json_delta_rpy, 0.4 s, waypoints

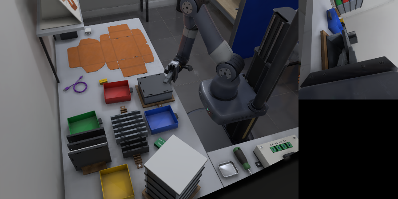R 384 -50 68, 67 74 0, 0 0 100, 9. Base. Camera 686 800 969, -16 -64 -76, -97 25 -1

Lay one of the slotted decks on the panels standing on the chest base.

{"arm": {"position": {"x": 0.1, "y": 0.0, "z": -5.1}, "rotation": {"roll": 0.0, "pitch": -0.1, "yaw": 0.0}, "grip": 0.00}}
